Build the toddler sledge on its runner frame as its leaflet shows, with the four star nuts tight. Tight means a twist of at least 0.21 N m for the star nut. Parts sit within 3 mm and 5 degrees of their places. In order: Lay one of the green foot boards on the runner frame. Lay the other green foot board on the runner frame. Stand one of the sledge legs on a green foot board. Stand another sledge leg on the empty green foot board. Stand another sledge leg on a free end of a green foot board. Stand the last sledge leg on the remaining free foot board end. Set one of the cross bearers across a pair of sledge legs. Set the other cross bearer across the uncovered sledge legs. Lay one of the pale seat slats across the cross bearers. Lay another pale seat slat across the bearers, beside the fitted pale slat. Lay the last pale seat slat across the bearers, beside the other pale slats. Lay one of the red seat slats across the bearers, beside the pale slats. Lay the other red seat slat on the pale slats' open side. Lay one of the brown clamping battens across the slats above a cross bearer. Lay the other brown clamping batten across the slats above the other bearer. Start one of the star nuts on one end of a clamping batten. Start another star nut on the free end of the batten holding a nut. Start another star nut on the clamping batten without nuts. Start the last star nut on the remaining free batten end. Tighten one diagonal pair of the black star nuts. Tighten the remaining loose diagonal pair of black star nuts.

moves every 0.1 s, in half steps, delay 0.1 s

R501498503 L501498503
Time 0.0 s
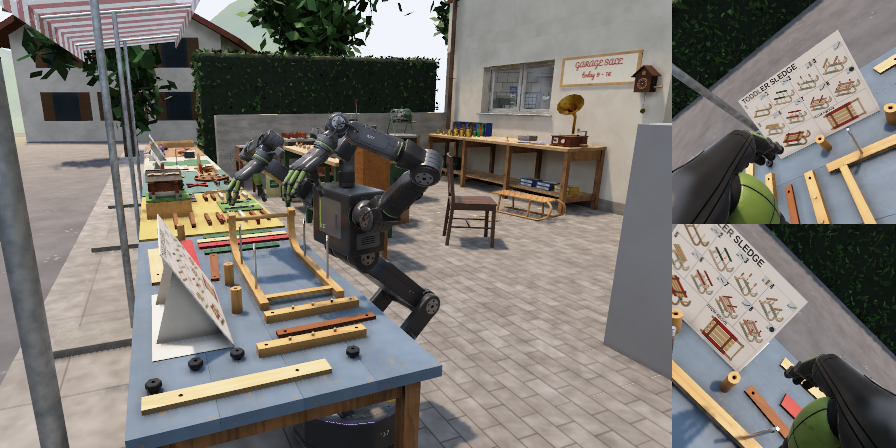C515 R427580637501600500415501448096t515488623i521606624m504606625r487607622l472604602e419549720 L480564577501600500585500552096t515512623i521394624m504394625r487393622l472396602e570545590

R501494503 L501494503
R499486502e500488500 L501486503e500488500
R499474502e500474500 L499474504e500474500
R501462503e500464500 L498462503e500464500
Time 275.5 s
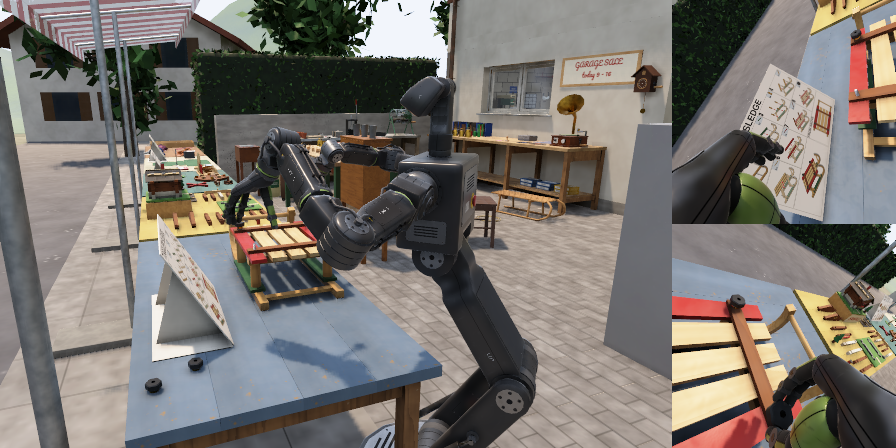C515 R475589659501600499413501549024t515526624i524564626m507565625r490542556l478542551e558552693 L453570523500600500586500449096t515512623i521394624m504394625r487393622l472396602e507561455

R492526531500502500500e505508503
R498524513e503512502
R502514504
hold
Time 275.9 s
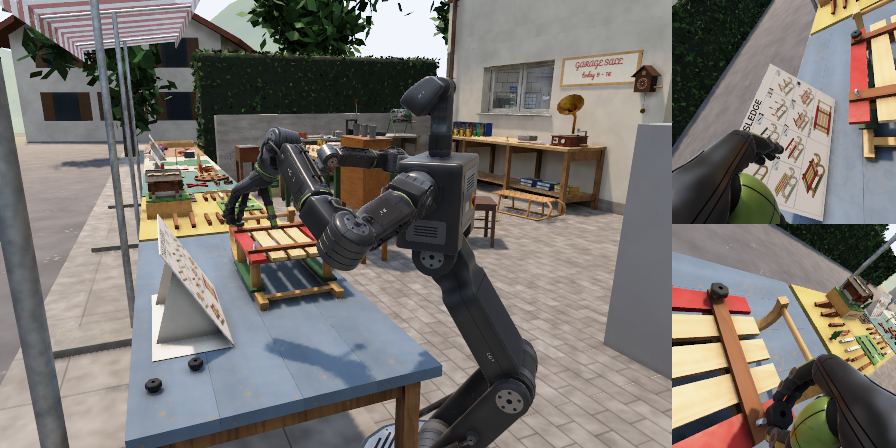C515 R472594667502600499413502550024t515526624i524564626m507565625r490542556l478542551e560553694 L453569523500600500586500449096t515512623i521394624m504394625r487393622l472396602e507561455

hold
R504508498501500503500
R505516496
R504518498501500503500
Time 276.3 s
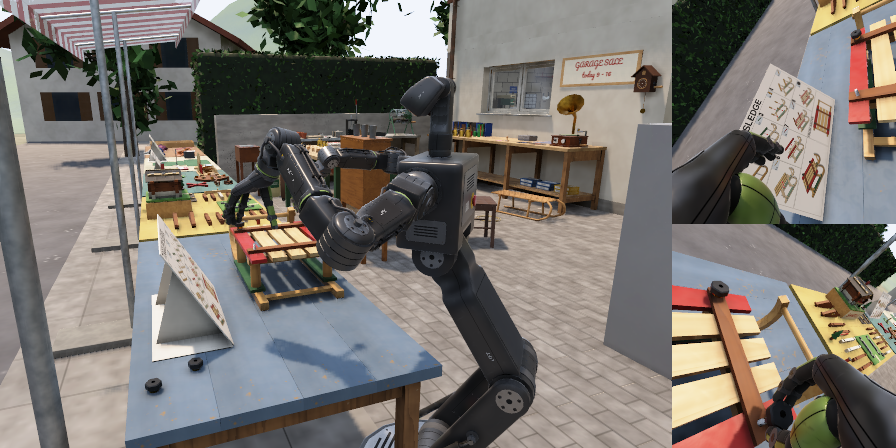C515 R472596667501600500413501550024t515526624i524564626m507565625r490542556l478542551e560554694 L453570523500600500586500449096t515512623i521394624m504394625r487393622l472396602e507561455

R503516499
R503514499
R504508501
R503504502
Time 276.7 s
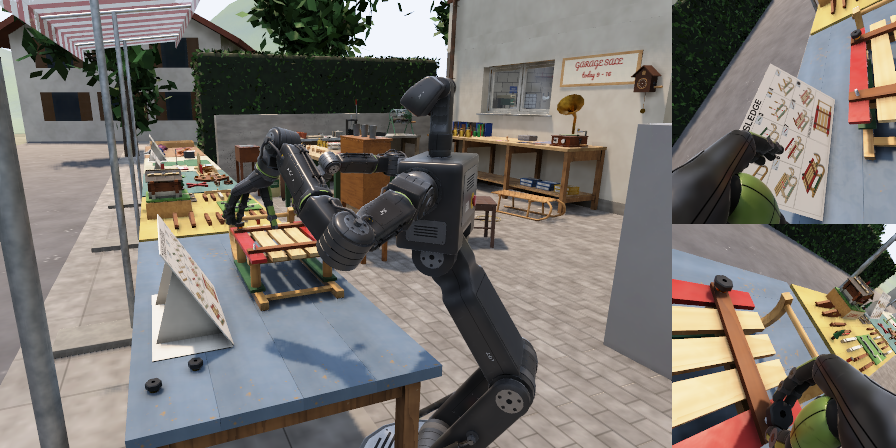C515 R473600666500600500413500550024t515526624i524564626m507565625r490542556l478542551e561556694 L453570523500600500586500449096t515512623i521394624m504394625r487393622l472396602e507561455

hold
Rt503531488m499485494r500501499
hold
R503498499
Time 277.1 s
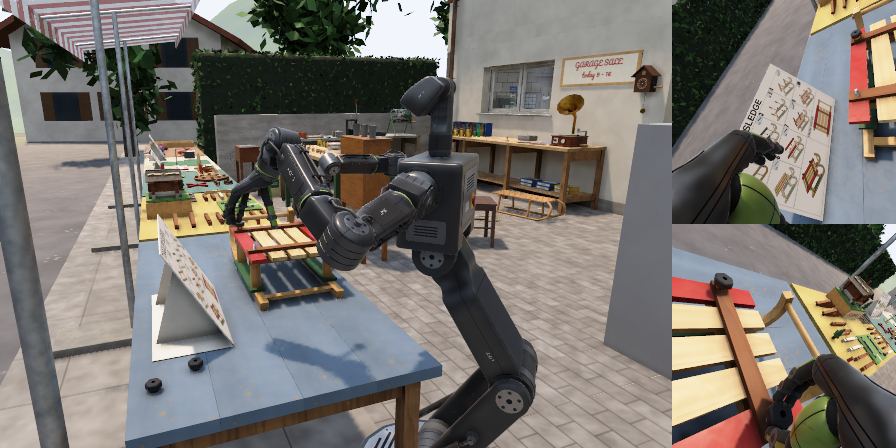C515 R473601666499600500413500550024t515526624i524564626m506565625r490542556l478542551e561557694 L453570523500600500586500449096t515512623i521394624m504394625r487393622l472396602e507561455

R503502499
R503506499
R502510501
R502510501501506498500
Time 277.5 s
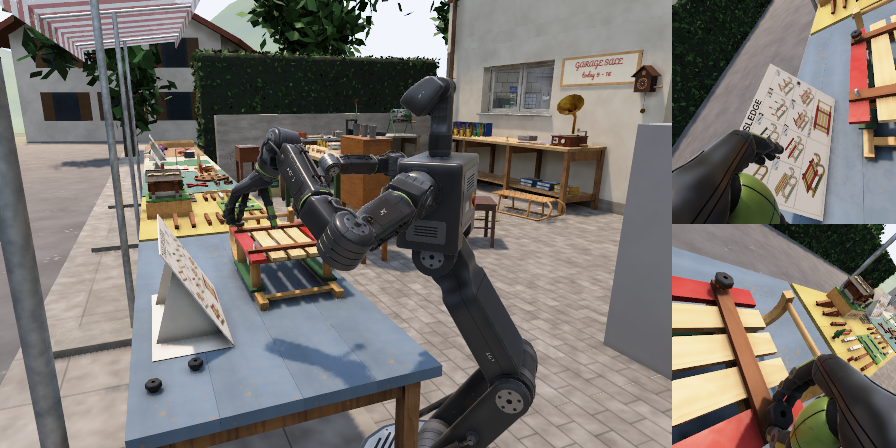C515 R473601666500600500413500550024t514526624i524564626m506566625r490543556l478542551e561557694 L453570523500600500586500449096t515512623i521394624m504394625r487393622l472396602e507561455

R502504501501530498500
R503502502500560500500
R502502504500586500500e438498464
R503502502500600500500
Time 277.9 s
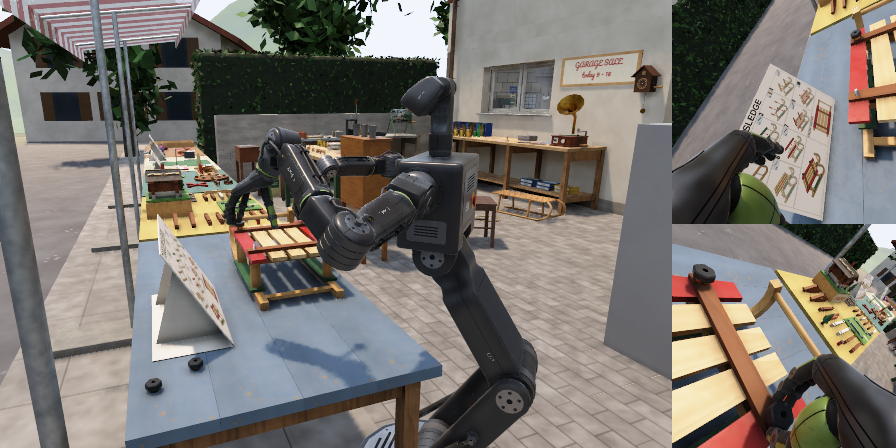C515 R472602666500600500426500567024t514526624i524564626m506566625r490543556l478542551e556558692 L453570523500600500586500449096t515512623i521394624m504394625r487393622l472396602e507561455

R503502502500606500500e422480444
R504502501498608499500e428450438
R506500502500608500500e431442433
R506500502500608500500e439444429
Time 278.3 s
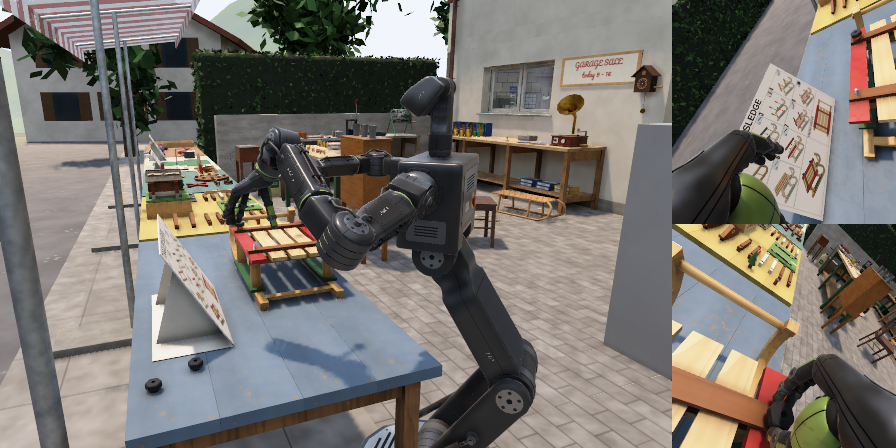C515 R472603667500600500493500600024t513526624i524564625m506566625r490543556l478542551e541553681 L453570523500600500586500449096t515512623i521394624m504394625r487393622l472396602e507561455

R506500502500608500500e442454424
R506498502500600500500t506531489i498484495e450468427
R504498501499562502500
R503498499499522502500
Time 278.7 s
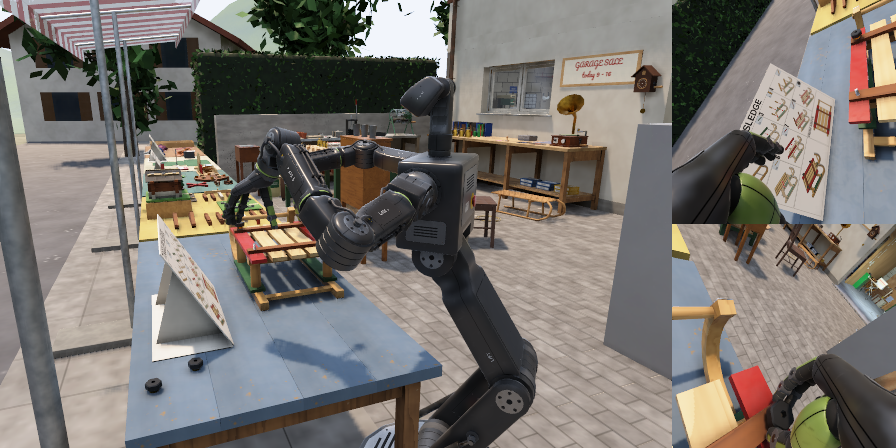C515 R473603667501600500565499576024t514526624i524564626m506566625r490543556l478542551e529543666 L453570523500600500586500449096t515512623i521394624m504394625r487393622l472396602e507561455

hold
hold
R503498499
Lr500502500
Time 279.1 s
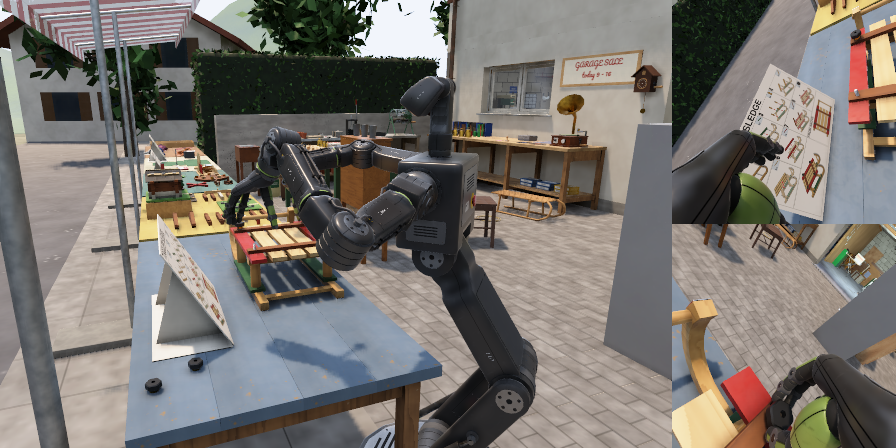C515 R473603667500600500572500569024t515526624i524564626m506566625r490543556l478542551e528543664 L453569523500600500586500449096t515512623i521394624m504394625r487393622l472396602e507561455

Li501500500m501500500r500520501l501508504
Li502500500r501551487l503537506
Li502500500m502500500r502562457l507561486
Lr502541448l506553460
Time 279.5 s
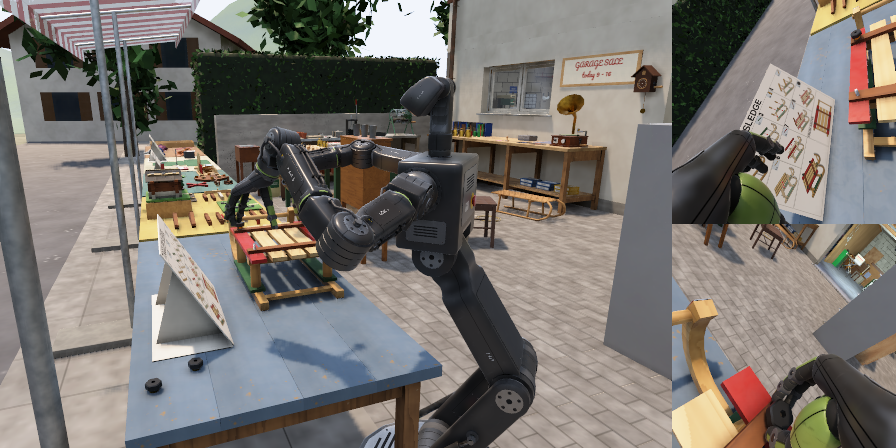C515 R473603667500600500572500570024t515526624i524564626m506566625r490543556l478542551e528543664 L453570523500600500586500449096t515512623i522395624m505394625r488419621l473409608e507561455

Lr502514463l504526456
Lr501501487l500503474
Ll500500492
Rt503524493i498488496m499488496 L503496499t500495501i501507501m500506500r500500496l501499495
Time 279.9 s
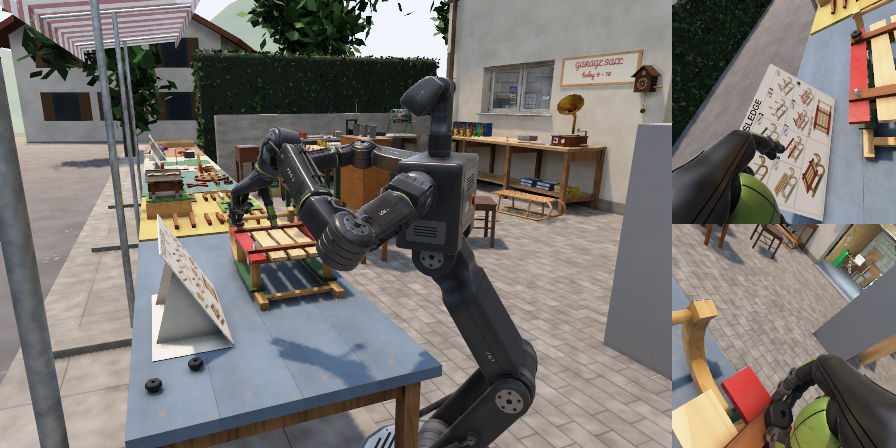C515 R473603667500600500572500570024t515526624i524564626m506566625r490543556l478542551e528543664 L453570523500600500586500449096t515512623i523394624m506394625r490460570l478462565e507562455

Rt501508498i499496499m500496499 L498492492500498500500t500488501i500515501m500512500
Rt500499500i500501500m500501500 L489490481500496500500t500487501i500514501m500512500
Rt500497500i500503500m500503500 L471492460500494500500t500487500i500511500m500512500l500500499
Rt500495500i500505500m500505500 L454496439500490500500t500488500i500511500m500512500
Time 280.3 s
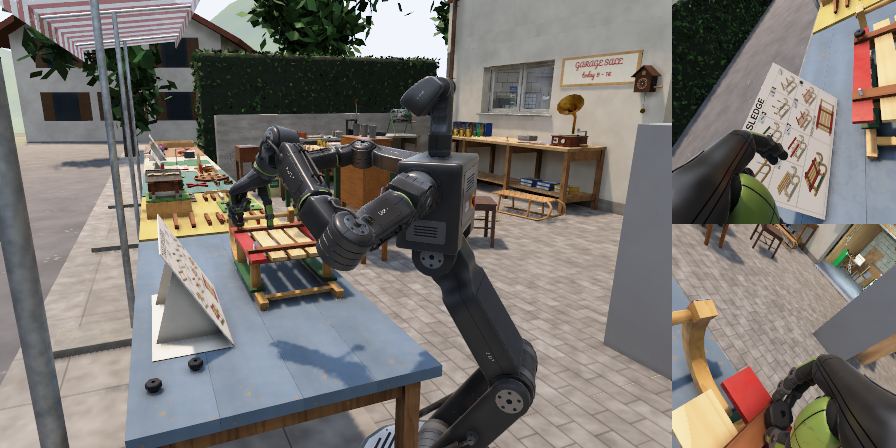C515 R473603667500600500572500570027t514524624i524566626m506567626r490543556l478542551e528543664 L451568521500600500587500450080t515501624i523408626m506404625r490460566l479461560e507562455

Rt501492500i499511500m500509500r500498504l500498504 L442498424500488500500t500487500i500511500m500512500
Rt501495500i499508499m500506499r500499503l500499503 L438498416500486500500t500488500i500510500m500512500
Rt500498500r500498507l501498506 L436498415499484502500t500489499i500504499m500505499r500500499l500500499
R505496503t500501500i500500499r500499504l500500503e497490493 L436498415499484502500t500498500i500503500m500504500r500499500l500501500
